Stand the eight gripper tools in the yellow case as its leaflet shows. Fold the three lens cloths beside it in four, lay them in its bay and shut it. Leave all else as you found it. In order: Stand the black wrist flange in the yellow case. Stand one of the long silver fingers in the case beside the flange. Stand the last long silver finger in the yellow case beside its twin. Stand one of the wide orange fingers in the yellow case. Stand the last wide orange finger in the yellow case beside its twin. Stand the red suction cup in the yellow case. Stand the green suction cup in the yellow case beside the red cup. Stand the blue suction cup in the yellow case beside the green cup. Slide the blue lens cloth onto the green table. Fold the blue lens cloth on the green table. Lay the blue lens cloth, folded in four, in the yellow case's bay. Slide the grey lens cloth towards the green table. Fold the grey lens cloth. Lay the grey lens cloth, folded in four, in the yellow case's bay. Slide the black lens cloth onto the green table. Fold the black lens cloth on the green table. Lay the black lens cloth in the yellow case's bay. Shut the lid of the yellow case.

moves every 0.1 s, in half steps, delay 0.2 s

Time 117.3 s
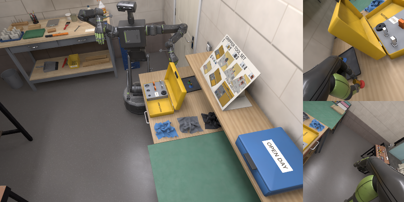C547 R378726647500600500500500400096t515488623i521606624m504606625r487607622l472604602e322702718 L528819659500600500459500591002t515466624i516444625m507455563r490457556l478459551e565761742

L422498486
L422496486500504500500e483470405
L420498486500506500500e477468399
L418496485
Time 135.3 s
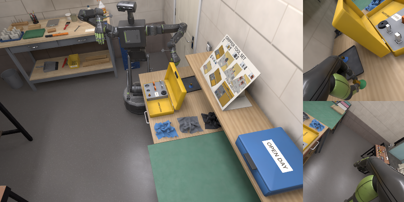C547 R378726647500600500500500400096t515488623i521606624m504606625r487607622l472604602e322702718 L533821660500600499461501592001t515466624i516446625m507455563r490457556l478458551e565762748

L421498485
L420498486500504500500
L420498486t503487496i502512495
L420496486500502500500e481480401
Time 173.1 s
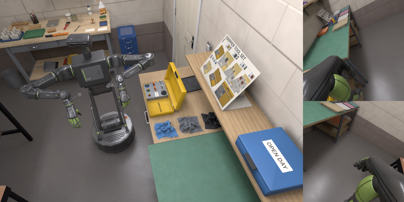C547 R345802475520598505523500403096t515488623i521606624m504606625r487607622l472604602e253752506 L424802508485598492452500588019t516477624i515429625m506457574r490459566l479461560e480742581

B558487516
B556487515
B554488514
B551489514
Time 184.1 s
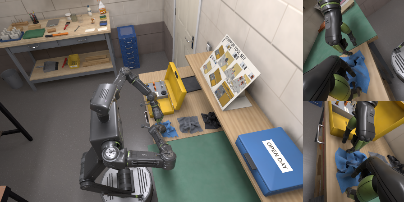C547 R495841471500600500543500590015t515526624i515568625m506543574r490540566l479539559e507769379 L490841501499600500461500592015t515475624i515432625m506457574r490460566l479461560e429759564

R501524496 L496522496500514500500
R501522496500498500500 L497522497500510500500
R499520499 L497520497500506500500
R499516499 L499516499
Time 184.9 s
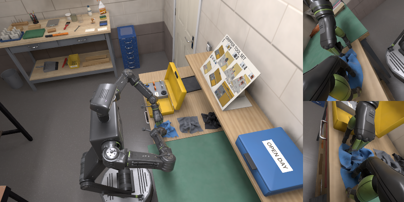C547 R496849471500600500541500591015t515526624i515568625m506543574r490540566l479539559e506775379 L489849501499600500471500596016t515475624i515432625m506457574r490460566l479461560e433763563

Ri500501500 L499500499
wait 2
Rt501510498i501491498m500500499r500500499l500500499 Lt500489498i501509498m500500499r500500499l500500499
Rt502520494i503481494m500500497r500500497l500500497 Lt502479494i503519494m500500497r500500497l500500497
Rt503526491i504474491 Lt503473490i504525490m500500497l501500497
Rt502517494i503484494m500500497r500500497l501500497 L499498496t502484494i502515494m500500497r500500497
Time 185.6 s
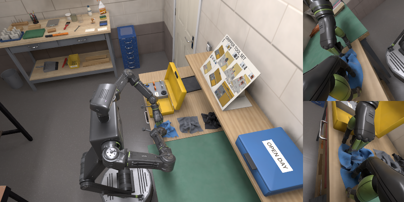C547 R496849471500600500541500591007t515531623i516563624m506543573r490540565l479539559e505775379 L489849501499600500471500596007t515469623i516438624m507457574r490460565l479461559e433763563

Rt499487505i498513505m500500503r500500503l500500503 Lt498513505i497487505m500500503r500500502l500500502
Rt499492503i497508503m500500503r500500503l500500503 Lt499507503i499493503m500500503l500500502
Rt499492503i497507503m500500503 Lt499508503i499493503r500500503l500500502
Rt500503500i500498500m500501500 Lt500497500i500502500r500500501
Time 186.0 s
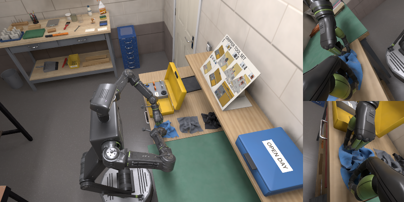C547 R496849471500600500541500591000t516538622i518556623m506543573r490540565l479539558e506775379 L489850501499600500471500596000t516463623i516442623m507457573r490460564l479461558e433763563

Rt501512497i502490497m500500497r500500497l500500497 Lt501488497i501510497m500500497r500500498l500499498
Rt501515495i502486495 Lt502480493i503517493r500500497l501500497
Rt501513495i502488495m500500497r500500497l501500497 Lt502482493i503516493m500500497r500500497l501500497
Rt502517492i503484492m500500497r500500497l501501498 Lt502482492i503517493m500500497r500500497l501500498
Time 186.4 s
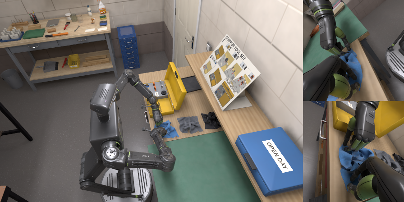C547 R496849471500600500541500591000t516542622i517553623m506544572r490540564l479539558e505775379 L489850501499600500471500596000t516458622i517446623m507457572r490460565l479460558e433763563

Rm500500497l501501498 Lt500505502i499495502m500500503r500500503l500500503
Ri503484493m500500497r500500497l500500498 Lt501494498i501505498m500500502r500499502l500500502
Rt502517492i503483492m500500497l500500498 L499498499t500503501i499496501m500500504r500499503l500500503
Rt503519492i504482491m500500497r500501497l500500498 Lt500494498i500506498m499500500r500499500l500500499
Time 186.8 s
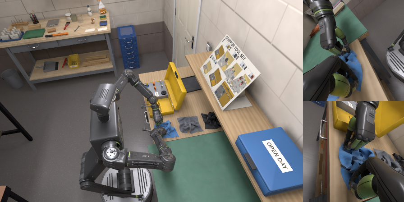C547 R496849471500600500541500591000t515543621i517552623m506544568r490540561l479540555e505775379 L489850501499600500471500596000t516458622i517446623m507457572r490460564l479461558e433763563

Rt500497503i499503503m500500507r500500507l500499506 Lt500501502i499498502m499500502r500500501l500500501
Rt500498503 Lt499501502m500500501
Rt500500502i500501502 Lt500500502i500499502
Rt500504501i500497500 Lt500497501i500502501
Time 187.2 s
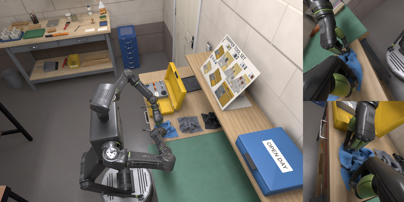C547 R496849471500600500541500591000t515541623i517553625m507543570r491540563l479539556e506775379 L489849501500600500471500596000t515458623i516445624m506457574r490459565l479461559e433763563

Rt500505500i500496499 Lt500496500i500503500
Rt501506500i501495499 Lt500495500i501505500
Ri501494498 Li501505499
Rt501505499 Li501506499
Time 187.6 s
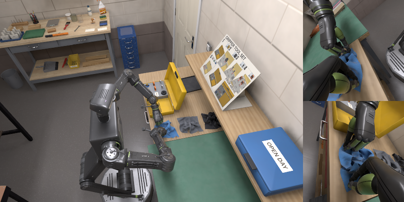C547 R496849471500600500541500591000t514542625i516553626m507544574r491540566l479539559e506774379 L489849501500600500471500596000t515457625i516446626m506457574r490460566l479461559e433763563

Rt501514495i501489496r500500499 Li501507498
Rt503525490i504479491m500500497r500500497l500500498
Rt504534484i506470485l501500497 Lt501485495i502513495m500500499r500500499l500500499
Rm500500497r500500497 Lt502474490i504523490m500500497r500500497l500500497
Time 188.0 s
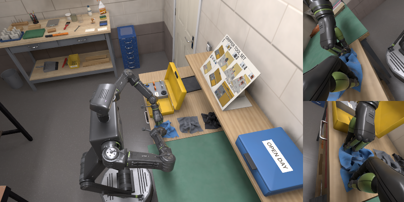C547 R496849471500600500541500591000t514544625i516553626m506544574r491540566l479539559e506774379 L489849501500600500471500596000t515457626i517446626m506456574r490460566l479461559e433763563

Rt505532485m500500497r500500497l501501497 Lt504466484i506530484
Rm500500497 Lm500500497r500500497l501499497
R499498499m500500497r499500497l500500498 L499498499t505468485m500500497r500500497
Rm500500497r499500497l500500498 Lm500500497l501499498
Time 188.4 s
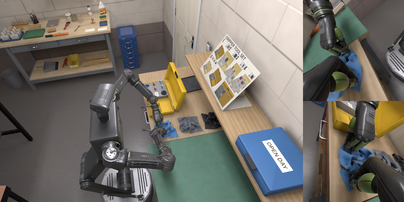C547 R496849471500600500541500591000t512545625i517552626m506544570r491540562l479540555e506775379 L489849501500600500471500596000t513455625i516447626m506456572r490460563l479461557e433763563

Rm500500497l500500498 Lm500500497r500500497l500500498
Rm500500497r500501498l500501498 Lm500500497l500500498
Rm500500497r500501498 Lm500500497r499499497l500500498
Rm500500497l500501499 Lm500500497l500499498
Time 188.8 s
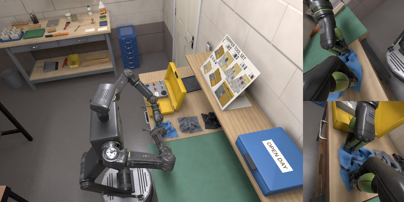C547 R496849471500600500541500591000t512546625i517552626m506545567r490540558l479540553e506774379 L489849501499600500471500596000t512454625i516447626m506455569r491460560l479460554e432763563

Rr500501499l500501499 Lm500500497r500499498
Rm500500498 Lm500500497r500499499l500499499
Rr500502499 Lm500500497r500499499
Lr500499499
Lr500499499
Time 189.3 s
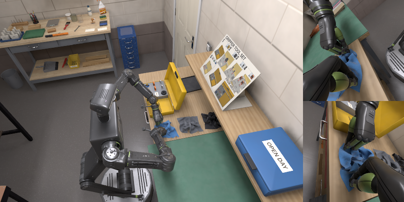C547 R496849471500600500541500591000t512546625i517553626m506546564r490542556l478541551e506774379 L489849501499600500471500596000t512454625i516447626m506454565r490458556l478458551e432763563

Lm500501498
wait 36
R499496499 L499496499
R499494499 L499494499
R499490499 L499490496
R499488496 L499486496
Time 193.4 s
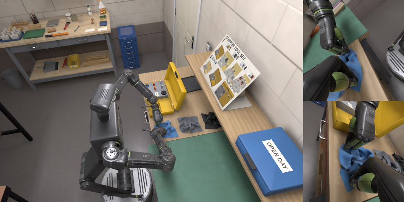C547 R496848471500600500541500591000t512546625i517553626m506546564r490543556l478541551e506774379 L489849501499600500471500596000t512454625i516447626m506455564r490457556l478458551e432763563

R499486496 L499484499
R499484499t503499500i500499500m500499500r500500501l500500501 L499484499t503500500i501501500
R499484499t503498500m500498504r500499504l501499503 L499484499t503504499i501500500m500501504r500501504l501501503
R499486499m500498507r500498506l501498505 L499486499t502503499m500502507r500502506l501502505
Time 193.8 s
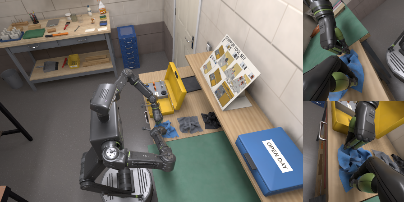C547 R496846471500600500541500591000t512545625i516553626m506545564r490543556l478541551e506773379 L489846501500600500471500596000t513455625i516447626m506455563r490457556l478458551e431762563

R499490499t503512495i502487495m500499503r500499503l501499503 L499490499t501499498i500503499m500501507r500502507l500502506
R499494499t502511496i501489496m500500497r500501497l500501498 L497494497t501494498i500503499r500501504l500501503
R497496497t502507498i501493498m500500497r500500497l500501498 Lt501494498m500500501r500500501
Rt502505498i501496498m500501498r500501498l500501498 Lt501496499i501500500
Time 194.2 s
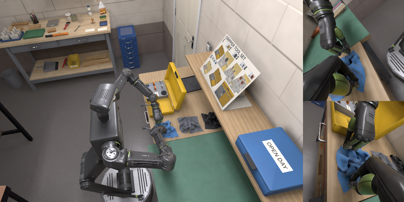C547 R496844471500600500541500591000t513542625i517552626m506543567r490541560l479540555e506771379 L489844501500600500471500596000t514460625i517449625m506456571r490460563l479461557e431761563

Rt502504498i501496498m500501501r500500501l500500501 L500496497m500500501
Ri501496499m500500502r500500502l500499502 Lr500500501l500500501
hold
hold
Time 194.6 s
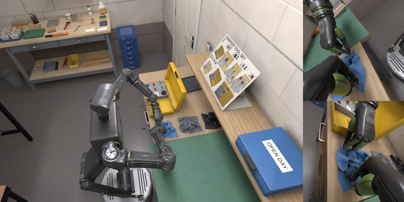C547 R496844471500600500541500591000t514542624i517553626m506544567r490542559l478541554e506771378 L489844501499600500471500596000t514460625i518449625m506457572r490459563l479461557e431761563

hold
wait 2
R500498497504496499500i501497499 L499498499499500499500i500499500
R503498497506492497500t501498500i500503501m500500502r500499501l501500501 L499498499497500497500t501503500i500493502m500500501r500500501
R501498496t501484501i498519503m500500504r500498503l501499502 L499498499497500497500t500516500i498480502m500500502l500500501
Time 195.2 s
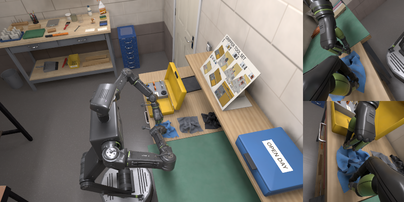C547 R496844471500600500541500591000t514541624i517552626m506544568r490542560l478540555e506772378 L489844501500600499471500596000t514460625i518449625m506456572r490459564l478461558e431761563

R500498497501498499500t501477500i498526501m500500506r500498504l501499503 L500496497t500525499i498473501m500500502r500500502
Rt500476499i498524499 Lt500522499i497477499
Rr500500502l500500502 Li498483498l501500501
Rt500494499 Li499494498
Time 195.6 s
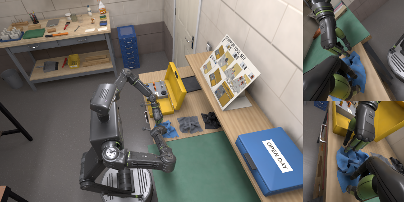C547 R496844471501600502537497593019t515523625i516571628m506543573r490539564l479539558e506772377 L489844501501600498471502596021t514479624i516429628m506457574r490460566l478461559e430762563

Ri500501499r500501501l500500501 Li500500499
hold
Rt500500501 Lt501499501
Rt501501501 Li500501500
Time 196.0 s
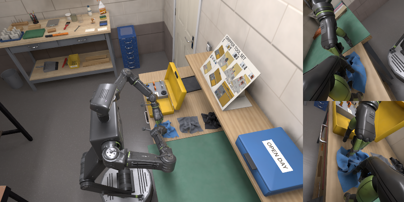C547 R497844471501600502538497593033t514513624i515580625m506544574r491540566l479539559e506772377 L489844501501600498471502596034t515487624i515420626m506457574r490459566l479461560e430762563

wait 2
R500500497 L497500497
R500502497 L497502497
R499504499 L499506499
R499506499 L499508499
R497510497 L499510499
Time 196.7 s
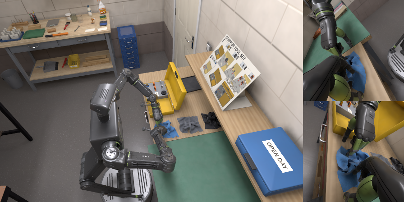C547 R497844471501600502538497593032t515514625i515580625m506544574r491540566l479539559e506772377 L489845501501600498471502596033t515486625i515420626m506457574r490459566l479461560e430762563

R497512497 L499510499
R499510499 L499510499
R499508499 L497508497
R499506499 L499506496
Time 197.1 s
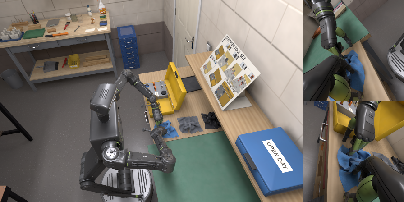C547 R497847471501600502538497593032t515514625i515580625m506544574r491540566l479539559e506774377 L489847501501600498471502596033t515486625i515420626m506457574r490459566l479461560e431763563

R499504499 L500502497
hold
L499498499
hold
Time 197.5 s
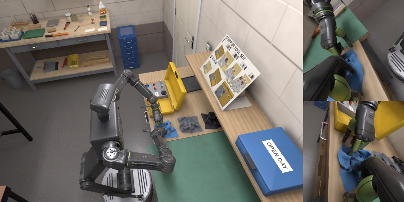C547 R497849471501600502538497593032t515514625i515580625m506544574r491540566l479539559e505775377 L489849501501600498471502596033t515486625i515420626m506457574r490459566l479461560e431764563

hold
Rt500503500i500497500 Lt500497499i500504499
Rt500512498i501488498m500500498r499500499l500500499 Lt501488498i501513498m500500498r500500498l500500498
Rt500505499i500495499m500500499r499500500l500501500 Lt500495499i500505499m501500500r500500499l500501500
Rt500498500i500502500m500500501r500500501l500500501 Lt500502501i500497501m500500501r499500500l500500501
Rt500500501i500500501m500500501r500500501l500500501 Lt499503501i499496501r500500501l500500501
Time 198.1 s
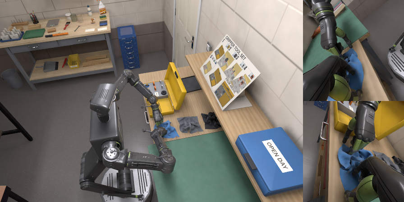C547 R497849471501600502537497593020t515522623i516572624m506544573r490540565l479539559e505775377 L489849501501600498471502596020t516478623i516429624m506457573r490460565l479461559e431764563

Rt500508499i500492499m500500498r500500498l500500498 Lr500500501
Rt501516497i501484497m500500497r500500497l501500497 Lt500497500i500503500
Rt500502500i500499500m500500501r500500501l501500500 Lt501488498i501512498m500500498r500500498l500500498
Rt499494502i499506502r500500502l500500502 Lt500494499i500505499m500500499r500500499l500500499
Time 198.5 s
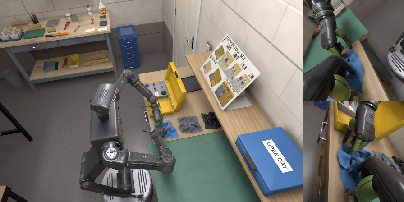C547 R497849471501600502538497593012t516528623i516566624m506544572r490540564l479539558e505775377 L489849501501600498471502596025t515481624i515425625m506457574r490460566l479461560e431764563

Lt501486497i501513497m500500498r500500498l500500498
Rt500501500i500499500 Lt500501501i500500501m500500501r500500501l500500501
Rt501508498i501492498m500500498r500500498l500500498 Lt500493499i501508499m500500499r500500499l500500499
Rt502516496i502484496m500500497r500500497 Lt499503501i499497501m500500502r500500501l500500501
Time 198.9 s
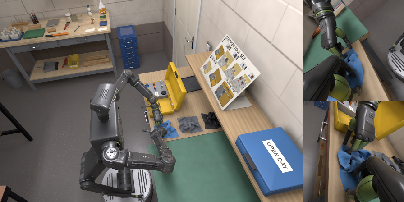C547 R497849471501600502538497593018t515524625i515571625m506544574r490540566l478539560e505775377 L489849501501600498471502596007t516469623i516437624m506457573r490460565l479461558e431764563

Rt502522493i503479493m500500497r500500497l501500497 Lt500493498i500507498m500500499r500500499l501500499
Rt502520493i503481493m500500497r500500497l501501497 Lt500505501i499495501m500500502r500500502l501500501
Rt499487504i498512504m500500502r500500502l500500502
Rt498485505r500501503l500499503
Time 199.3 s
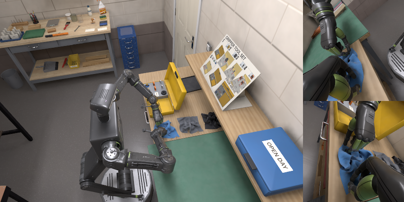C547 R497849471501600502538497593000t517542620i518552620m506544570r490540562l479540556e505775377 L489849501501600498471502596005t515468622i516439624m506457573r490460565l479461558e431764563

Ll500500501
Rm500500502r500500502
Rt500498500 Lt500500501
hold
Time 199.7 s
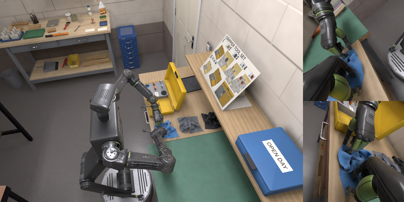C547 R497849471501600502538497593012t515528624i516566625m507543574r490540566l479539559e505775377 L489849501501600498471502596013t515473624i515433625m506457575r490460566l479461560e431764563

R499496499t500498500i499501501 Lt500501500i500499500
R499488499i499501500 L499488499
R497478497t500498500i500502500 L499478499t500502500i500498501
R497476497500494500500 L497474497500504500500
R496478496500488500500t500497500i500503500 L496476496500510500500t500503500i500497500
R497484494500480500500 L497482497500518500500t500502500
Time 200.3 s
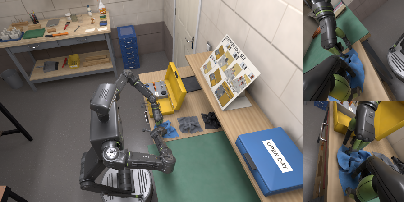C547 R497846471501600502537497593015t515526624i515568625m507543574r490540566l479539559e506773377 L489846501501600498471502596016t515475624i515432626m506457575r490460566l479461560e430763563

R497490494501472501500t500497500i500503500 L499490499500524500500t500503500i500497500
R497496497501470501500 L499496499499526501500
R496496496501470499500t500497500i500503500 L499496499499524501500t500503500i499497500
R494496494501470499500e504450516 L497494500500524500500
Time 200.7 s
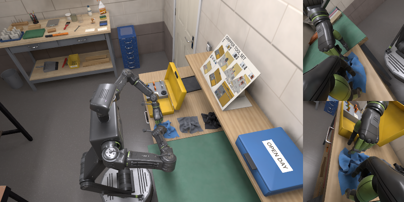C547 R496843470500600503521497598020t515523624i515571625m507543574r490540566l479539559e507766376 L489843501501600497486503599020t515478624i516429626m506457575r490460566l479461560e432763563

R494496494501470501500t501497500i500503500e502440528 L496494499500526500500t500503500i500497500e511500497
R496496496501470501500e500444531 L497496497500526500500i500498500
R497496494500470500500t500497500i500503500e500462523 L499496499500526500500t500503500i500497500e521498493
R499494496500470500500e500494503 L499494499500526500500
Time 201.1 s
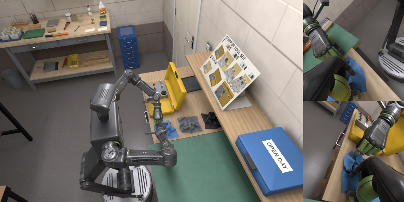C547 R495843470500600504498496600024t515520624i515574625m507543574r490540566l479539559e507755381 L489843501500600496505504600024t515481624i515426626m506457575r490460566l479461560e436764561

R496494496503470500500t500497500i500502500 L499494499500524500500t500503500i500498500
R494498494503472500500t500498500 L497498497500522500500
R494498494501478501500t500498500i500501500 L497496497500518500500i500499500
R494494497500484500500i500501500 L497496500500514500500
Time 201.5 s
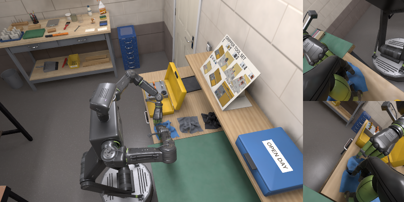C547 R495842469499600504476496597029t515517624i515577625m507543574r490540566l479539559e507758379 L489842501499600496523504597029t515484624i515423626m506457575r490460566l479461560e440763560

R496496499500488500500 L497496500500510500500
R497498497500492500500
hold
hold
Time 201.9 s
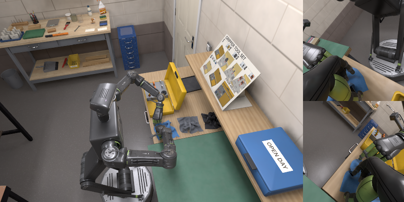C547 R494842469498600504465495594030t515515624i515578625m507543574r490540566l479539559e507763377 L488842501499600496533504594030t515484624i515422626m506457575r490460566l479461560e442763559

hold
R499500499 L499502499
R497504500 L499504499
R497508500 L497508497
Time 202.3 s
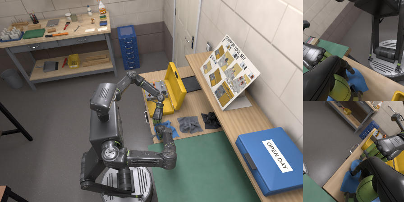C547 R495842469498600504464496593030t515515624i515578625m507543574r490540566l479539559e507763377 L489842501499600496533504594030t515484624i515422626m506457575r490460566l479461560e442763559

R499510499 L497510497
R499512499 L497512497
R499512499 L499514496
R497514500 L499516496
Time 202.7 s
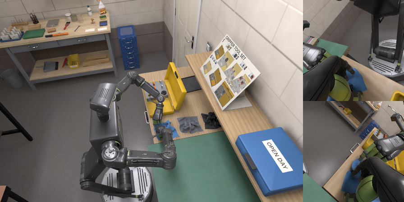C547 R495845469498600504464496593030t515515624i515578625m507543574r490540566l479539559e507765378 L488845501499600496533504594030t515484624i515422626m506457575r490460566l479461560e442765558

R497516500 L499516499
R499514499 L499512499
R499510499 L499510499
R499506499 L497508497
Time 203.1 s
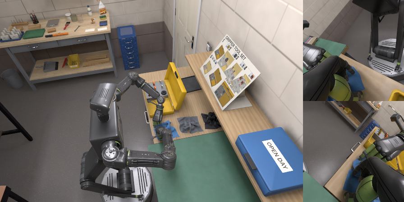C547 R495848469498600504464496593030t515515624i515578625m507543574r490540566l479539559e507768379 L488849501499600496533504594030t515484624i515422626m506457575r490460566l479461560e443767558

R497506497 L497506497
hold
R500508497t500501500
hold
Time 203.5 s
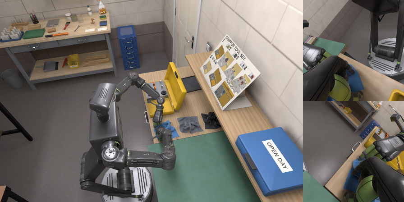C547 R494849470498600504464496593031t515515624i515578625m507543574r490540566l479539559e507768379 L488849500500600496533504594030t515485624i515422626m506457575r490460566l479461560e444767558

hold
Li500501500
Rt500508499i500493499m500500499r500500499l500501500 Lt500493499i500507499m500500499r500500499l500500499
Rt501518497i502483497m500500497r500500497l500501498 Lt501484498i502516497m500500497r500500497l500500497
R497506497t502528494i503474494l501500497 Lt502474495i503523494
Rt501525495i502481495m500500497r500500497l501501497 Lt502472493i503522493m500500497r500500497l501500497
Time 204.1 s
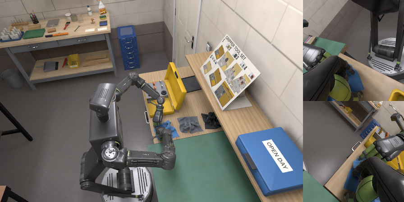C547 R495849469498600503464496593028t516515624i515574625m507543574r490540566l479539559e507768379 L489849501500600497533503594027t515484624i515427625m506457574r490460566l479461559e444767558

Rt499491503i498512503m500500502r500500502l500500502 Lt499507502i498489503m500500502r500500502l500500502
Rt498482505r500500502l500500502 Lt498518505r500500502l500500502
Rt498479505i498517504r500500502 Lt498520505
Rt498482503i499505501r500500501l500500501 Lt499516502i499492501r500500501l500500501
